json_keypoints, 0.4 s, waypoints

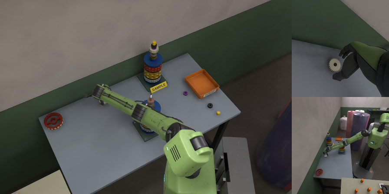R 491 -644 57, -5 2 -100, 7 -100 -2, 67, tips 15 5 125, 23 88 125, 6 87 126, -10 40 66. Base. Camera 203 430 1590, 1 -58 -81, -100 -5 2
{"arm": {"points": [496.8, -646.3, 176.4, 487.8, -600.7, 57.4, 493.7, -688.0, 55.7], "thumb": [15.1, 5.3, 124.6], "index": [23.4, 88.0, 125.4], "middle": [6.2, 87.5, 125.5], "ring": [-9.9, 40.3, 66.1]}, "base": [0.0, 0.0, 0.000]}

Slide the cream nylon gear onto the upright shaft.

{"arm": {"points": [492.5, -653.1, 144.3, 487.6, -609.8, 24.2, 497.9, -696.8, 24.4], "thumb": [15.2, 5.4, 124.6], "index": [23.4, 88.2, 125.4], "middle": [6.1, 87.7, 125.6], "ring": [-9.9, 40.3, 66.0]}}
